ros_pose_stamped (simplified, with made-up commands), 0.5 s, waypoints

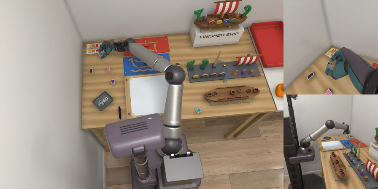R 668 339 76, -25 68 -69, 94 34 0, 13, tips 15 27 124, 15 67 125, 6 44 64, -10 41 57, -21 40 52. Base. Camera -203 138 1283, 42 -2 -91, -11 -99 -3
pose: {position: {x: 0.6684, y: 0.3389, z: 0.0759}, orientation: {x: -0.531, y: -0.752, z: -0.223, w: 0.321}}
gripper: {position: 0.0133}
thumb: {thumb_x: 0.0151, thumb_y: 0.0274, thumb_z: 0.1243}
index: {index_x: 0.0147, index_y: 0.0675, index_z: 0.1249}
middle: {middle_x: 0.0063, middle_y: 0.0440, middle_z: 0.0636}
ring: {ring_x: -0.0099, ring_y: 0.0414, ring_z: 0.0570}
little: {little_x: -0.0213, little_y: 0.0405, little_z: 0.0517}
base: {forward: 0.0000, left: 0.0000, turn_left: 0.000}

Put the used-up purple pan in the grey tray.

pose: {position: {x: 0.5326, y: 0.3343, z: 0.0775}, orientation: {x: -0.361, y: -0.850, z: -0.151, w: 0.354}}
gripper: {position: 0.0000}
thumb: {thumb_x: 0.0161, thumb_y: 0.0384, thumb_z: 0.1220}
index: {index_x: 0.0162, index_y: 0.0572, index_z: 0.1224}
middle: {middle_x: 0.0063, middle_y: 0.0443, middle_z: 0.0630}
ring: {ring_x: -0.0104, ring_y: 0.0419, ring_z: 0.0566}
little: {little_x: -0.0213, little_y: 0.0413, little_z: 0.0510}
base: {forward: -0.0001, left: 0.0001, turn_left: 0.000}
